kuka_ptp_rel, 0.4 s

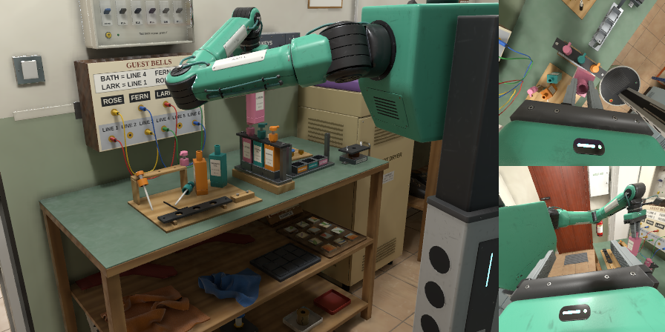R joints 33 22 -3 129 -61 84 -27, 382 -101 518, -27 96 -7, 96 27 4, 110. L joints 68 52 -49 110 -97 101 3, 577 270 383, 17 -19 -97, -74 -67 0, 20. Torso joints 751. Base. Camera -809 821 594, 88 -33 -32, -36 -93 -2

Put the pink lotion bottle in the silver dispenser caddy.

R: PTP_REL {A1 0.03, A2 -0.01, A3 -0.02, A4 0.04, A5 -0.02, A6 -0.03, A7 0.05}
L: PTP_REL {A1 7.08, A2 -10.97, A3 -7.92, A4 -5.73, A5 -1.54, A6 -1.02, A7 5.03}
L: GRIP(0.0)
